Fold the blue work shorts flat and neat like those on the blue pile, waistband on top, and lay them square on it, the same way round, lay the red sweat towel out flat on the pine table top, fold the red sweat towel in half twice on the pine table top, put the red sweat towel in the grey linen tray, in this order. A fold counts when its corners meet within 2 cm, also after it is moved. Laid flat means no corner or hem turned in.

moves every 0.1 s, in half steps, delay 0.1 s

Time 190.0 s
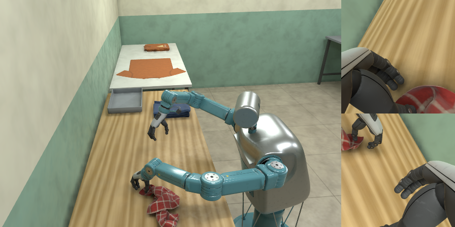C528 R482712582515599508414517452062t515508624i521585625m504586625e536687644 L458754522500600500580500441039t515480625i521426625m504426625e538703468

L502500498t500496500i500502500m500503500
L504500496t500493500i500504500m500505500
L504500496i500504500m500505500
L504500496t500494500i500504500m500505500
L506500496t500495500i500504500m500505500
L506500496t500495500i500504500m500505500
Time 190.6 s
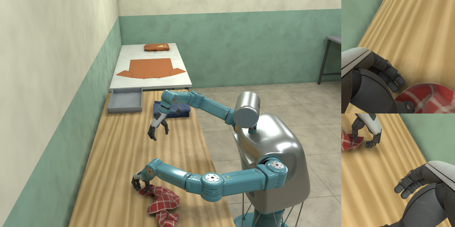C528 R482712582515599508414517452062t515508624i521585625m504586625e536687644 L459754521500600500580500441026t515472625i521431625m504432625e538703466

L506500496t500495500i500504500m500505500
L506500496t500495500i500504500m500505500
L504500496t500495500i500504500m500505500
L504500496t500495500i500504500m500505500
L506500496t500495500i500504500m500505500
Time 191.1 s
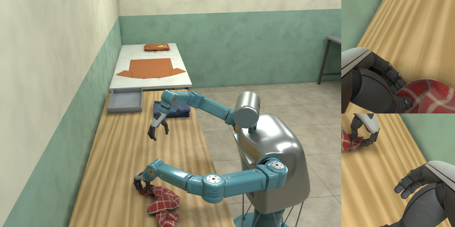C528 R482712581515599508414517452062t515508624i521585625m504586625e536687644 L461754520500600500580500441011t516465625i521437625m504440625e539703464

L506500496t500495500i500504500m500505500
L504500496t500494500i500505500m500505500
L504500496t499493500i500505500m500505500
Li500505500m500506500
L502498498t500494499i500506500m500506499
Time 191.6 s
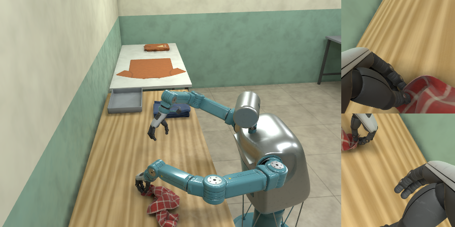C528 R482712582515599508414517452062t515508624i521585625m504586625e536687644 L462754519500600500580500441000t515458626i521443626m504447626e540702463

L500498500i500506500m500507499
Li500508499
Li500509497m500503498
Lt501482494i499511496m501507496
Lt502470488i498517492m501510494
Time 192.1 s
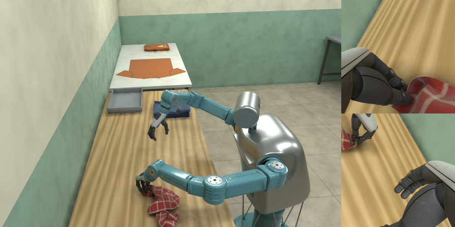C528 R482712582515599508414517452062t515508624i521585625m504586625e536687644 L462753519500600500580500441000t515461626i522448626m503450627e540702463

Lt504461482i497522489m502513493
hold
Lt505462483m503511494
hold
hold
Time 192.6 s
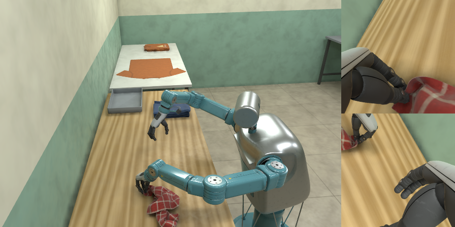C528 R482712581515599508414517452062t515508624i521585625m504586625e536687644 L462753519500600500580500441000t515456625i522447626m502452626e540702463

hold
L500498500i497523489
L500488502
L498478504502498502500
L498470506504496504500
L498466506504494504500
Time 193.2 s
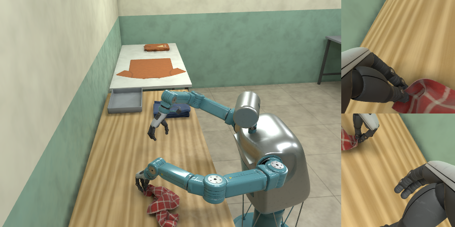C528 R482712582515599508414517452062t515508624i521585625m504586625e536687644 L462749520499600501581502442000t514456625i522447626m502452626e540701462

L500460504502494504500
L502456504504494506500
L504454500504492508500e510470486
L510452498506490508500
L518450498506488508500
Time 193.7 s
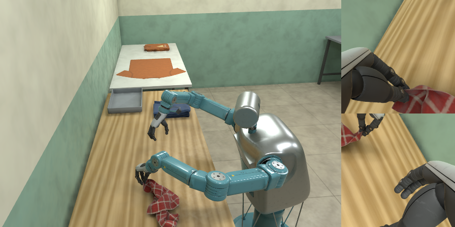C528 R482712582515599508414517452062t515508624i521585625m504586625e536687644 L463737521492600505585509448000t514456625i522447626m502452626e542694459

L524448496506486510500
L528446494506486512500
L532446494506486512500
L532444494506484512500e530462472
L532444496506484512500
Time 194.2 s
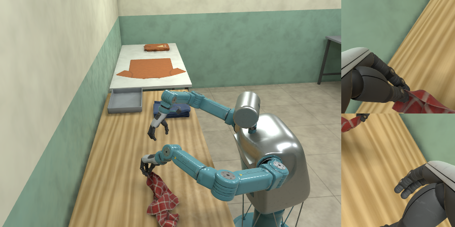C528 R482712581515599508414517452062t515508624i521585625m504586625e536687644 L470723519480598508590521461000t515455625i522447626m502452626e549685451

L530444496506484512500
L526444494506486512500
L522446492504486512500
L522448492504486512500
L522450494504488512500t504467484
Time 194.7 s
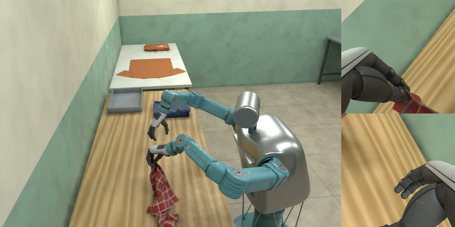C528 R482712582515599508414517452062t515508624i521585625m504586625e536687644 L477707518467594509591534475000t515455625i522447626m502453626e555679446

L520450494502490512500
L518454492502490510500e516476498
L518458492502490508500e518476496
L516464494502490508500
L512468494502492508500
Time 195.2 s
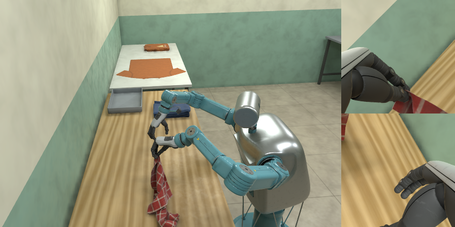C528 R482712581515599508414517452062t515508624i521585625m504586625e536687644 L481695516458590507589543485000t515455625i522447626m502453625e560673445

L510472494500494506500
L510474496500494506500
L506486498
L502496500
hold
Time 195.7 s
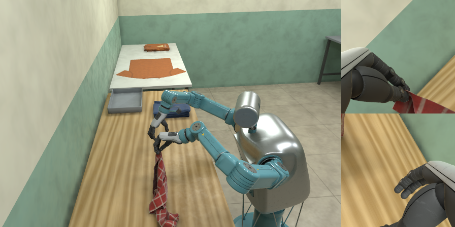C528 R482712582515599508414517452062t515508624i521585625m504586625e536687644 L483690515454588506588547488000t515455625i522447626m502453625e561672445

hold
hold
hold
hold
hold
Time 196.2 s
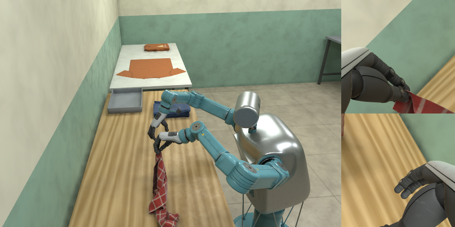C528 R482712581515599508414517452062t515508624i521585625m504586625e536687644 L483690515454588506588547488000t515455625i522447626m502453625e561672445

hold
hold
hold
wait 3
Rt500501500i500498501 L500498500
R506500498494504498500t500505500i500494501m500494501 L502492500500500502500
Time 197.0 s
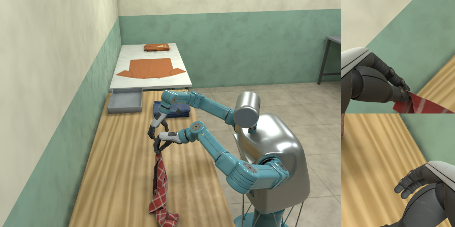C528 R482712581515599508414517452062t515508624i521585625m504586625e536687644 L483690515454588506588547488000t515455625i522447626m502453625e561672445

R512498494488506496500i500494500m500490500 L504482500502498506500
R516498492484508496500t500505500m500495500 L506476500502496506500
R518498490482510496500t500504500i500495500m500495500 L506472500500496506500
R520500490478510494500t500504500i500496500 L506466502500496508500
R520498490476512494500t500504500 L508464502500496508500e508482508
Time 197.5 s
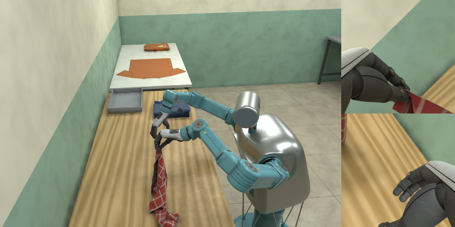C528 R486711579518598495411514456048t515515624i521577625m504577625e538689648 L484684515449586505586551491000t515455625i522447626m502453625e562670445

R522498488474512494500t500502500i500498500 L508462502500496508500e512480504
R524498486472512494500t500508499i500494499m500497499 L508458500502494508500
R526498484470514494500t500501500i500499500m500499500 L508454500502494510500
R528500482470514492500i500501500 L508454502500494510500
R526498482468514494500m500501500 L506454502500494508500
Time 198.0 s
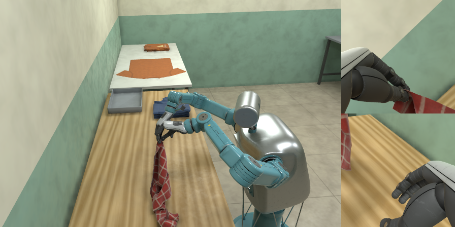C528 R493711574521592467407509464038t515520624i521573625m504574625e542695656 L486673515442582503581558495000t515455625i522447626m502453625e565665447

R526498482468514494500 L506452502500494508500
R526498482468514494500 L506452502500494510500e496494512
R524500480468514496500 L504450500500494510500
R522500480468514496500e524514526 L502452500500494508500
R524498480468514496500e524514526 L504452502500494508500e496490514
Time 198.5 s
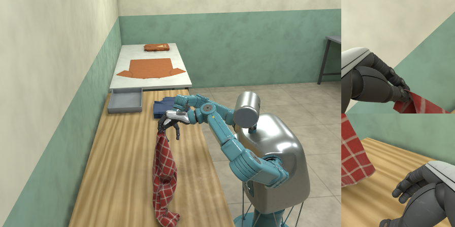C528 R500710568519577439403504475042t515518624i521575625m504575625e548701664 L487660515436577500577564500000t515455625i522447626m502453625e565661451

R524498480470514498500 L506454500500494508500e490498514
R520502480472512498500 L502460500500494506500
R518500482472510498500 L502460500500496506500
R518500482474510498500 L504460502500496506500e496492516
R516500482478510500500 L502466500500496504500e490498516
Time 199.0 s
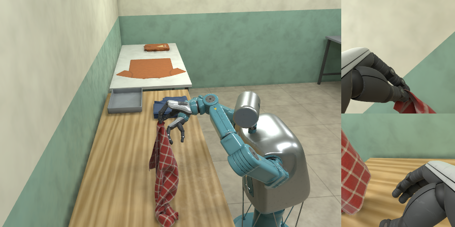C528 R505709562512557419401501486042t515518624i521575625m504575625e552706668 L488647515431573497573569503000t515455625i522447626m502453625e563659455

R512500484480508500500 L498472500500496504500e492498514
R510500488482506500500 L500474500500496504500
R510500490486506500500 L502478502
R506500494492504500500 L500488500500498502500
L500496500
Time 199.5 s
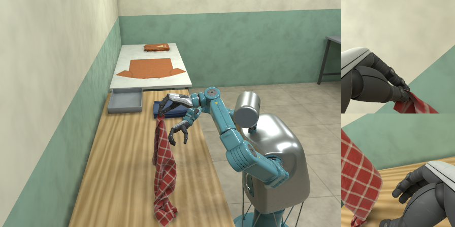C528 R508708558507543410400500492042t515518624i521575625m504575625e553709669 L488640516430571495571570505000t515455625i522447626m502453625e563658458

L500500500
hold
hold
hold
R500498500
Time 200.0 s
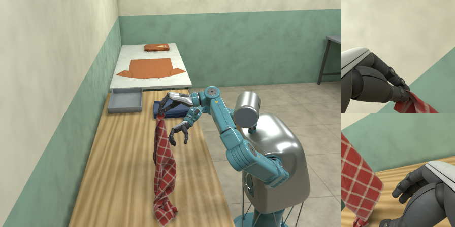C528 R508708558507542410400500493042t515518624i521575625m504575625e553709669 L488640515429571494570571506000t515455625i522447626m502453625e563658458

R502498498 L500502500
hold
hold
hold
hold
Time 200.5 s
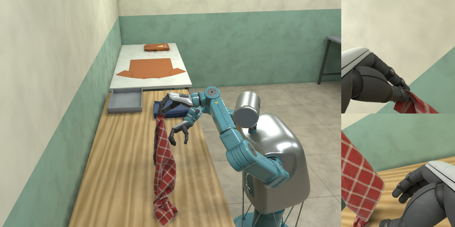C528 R509708558507542410400500493042t515518624i521575625m504575625e553709669 L488641515430571494570571506000t515455625i522447626m502453625e563658458

hold
hold
hold
hold
hold
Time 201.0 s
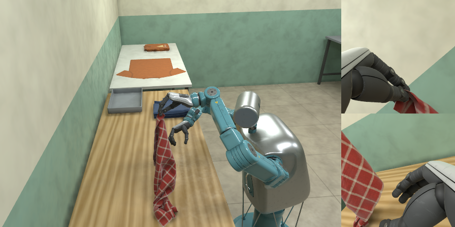C528 R509708558507542410400500493042t515518624i521575625m504575625e553709669 L488641515430571494570571506000t515455625i522447626m502453625e563658458

hold
hold
hold
hold
R500494500 L502494500
R502484500e500500496 L504482500e488502506
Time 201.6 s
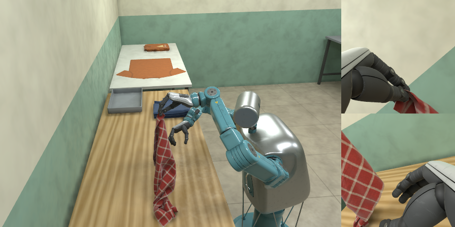C528 R509708558507542410400500493042t515518624i521575625m504575625e553709669 L488640515430571494571571506000t515455625i522447626m502453625e563658458

R502472500e504496492 L504470500e482500508
R504462500e506486490 L504462500500500502500e486488510
R504454500e508480490 L504454500e492480512
R500448500500500502500e506474488 L502448500e494474518
R500448500e506470488 L500446500e498472518
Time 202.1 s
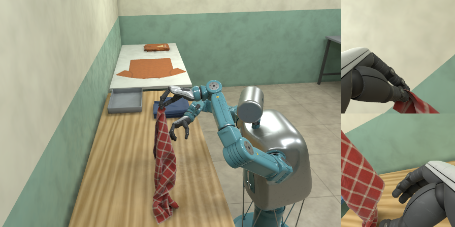C528 R509697558506542410400499493042t515518624i521575625m504575625e554705666 L490630516429570495570571505000t515455625i522447626m502453625e560654462

R500454500e508470490 L500452500e500472514
R500456500e508468490 L500456500e502470512
R500458500e510468492 L500460500500500502500e504470508
R500456500e508466492 L500456500e504470510
R500460500e508468492 L500458500e504470512
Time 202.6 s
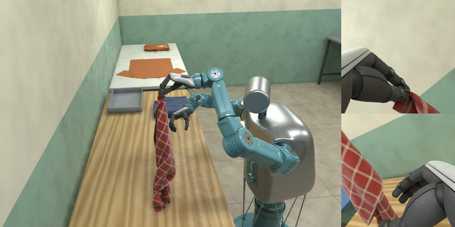C528 R509684558506542410400499492042t515518624i521575625m504575625e557696664 L490617515429570495570571505000t515455625i522447626m502453625e560646465

R500464500e508470492 L500464500e504472510
R500464500e508472492 L498466500e504472510
R500462500e508470492 L498462500e504470512
R500462500e508470492 L500460500e504470514
R498462500e508470492 L500464500e504472512
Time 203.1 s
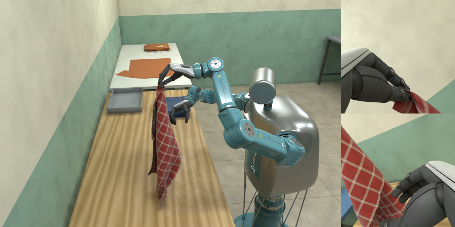C528 R509674558506543410400499492042t515518624i521575625m504575625e559687662 L489606515429570495570571505000t515455625i522447626m502453625e561638468

R498464500e508472492 L498466500e504472510
R500464500e508472490 L498464500e502470512
R500462500500500498500e508470490 L498460500e502470514
R498460500e506468488 L498460500500500500500e502470516
R498462500e506472488 L496462500e500474516
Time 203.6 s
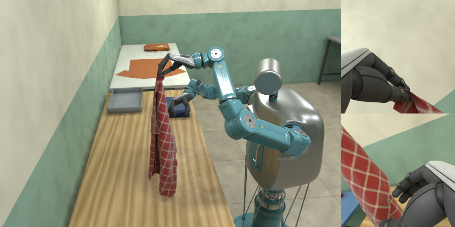C528 R509663558507542410400500492042t515518624i521575625m504575625e561679659 L489596516429570495570571505000t515455625i522447626m502453625e562630471

R498470500e508478490 L496470500e498478514
R498480500e508486490 L498480500e496488512
R498490500e504498490 L498492500500500500500e494500512
Re500506492 L496500500e494504510
R498500500 Le498500504
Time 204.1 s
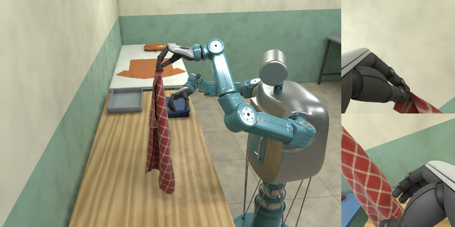C528 R509658558507543410400500492042t515518624i521575625m504575625e562677657 L488591516429570495570571505000t515455625i522447626m502453625e561628474

hold
hold
hold
hold
hold
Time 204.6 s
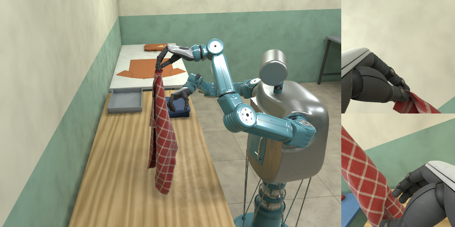C528 R508658558507542410400500492042t515518624i521575625m504575625e562677656 L488591516429570495570571505000t515455625i522447626m502453625e561628474

hold
hold
hold
hold
hold
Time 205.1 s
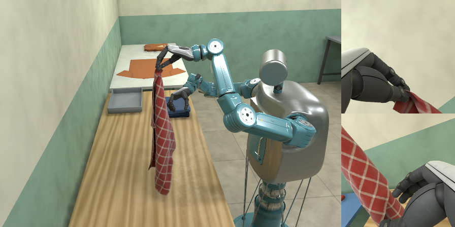C528 R508658558507542410400500492042t515518624i521575625m504575625e562677656 L488591515429570495570571505000t515455625i522447626m502453625e561628474

hold
hold
hold
hold
hold
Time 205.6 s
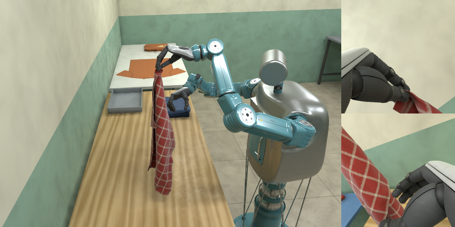C528 R508658558507542410400500492042t515518624i521575625m504575625e562677656 L488591515429570495570571505000t515455625i522447626m502453625e561628474

hold
hold
hold
hold
hold
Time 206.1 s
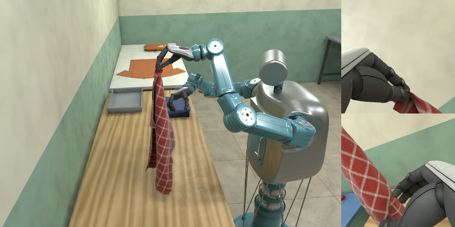C528 R508658558507542410400500492042t515518624i521575625m504575625e562677656 L488591515429570495570571505000t515455625i522447626m502453625e561628474

hold
hold
hold
hold
hold
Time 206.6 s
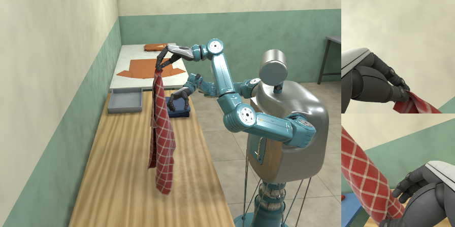C528 R508658558507542410400500492042t515518624i521575625m504575625e562677656 L488591515429570495570571505000t515455625i522447626m502453625e561628474

hold
hold
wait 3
R500506500 L504498500500504500500
R502510500 L506498498500508500500
R502514502 L508500498500512500500
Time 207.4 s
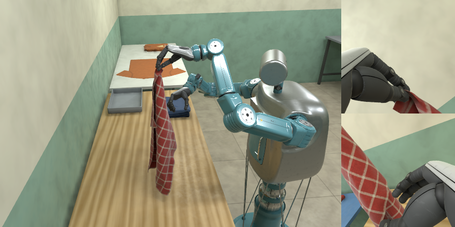C528 R508659558507542410400500492042t515518624i521575625m504575625e562677657 L489590516429570496570571504000t515455625i522447626m502453625e561628473

R502516502 L508502498500514500500
R502518502 L508502500500516500500
R502518502 L508500498500516500500
R502520504 L510500498500518500500
R502522504 L512500500500520500500
